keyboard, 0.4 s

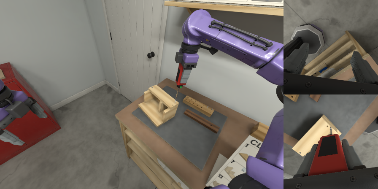R 189 301 442, 1 100 -2, 2 -2 -100, 46. L -369 335 200, 0 100 0, 11 0 99, 88. Base. Head -15 43. Camera 656, 0 68 73, 100 0 0

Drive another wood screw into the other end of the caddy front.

R> d1 f6 w3 x10
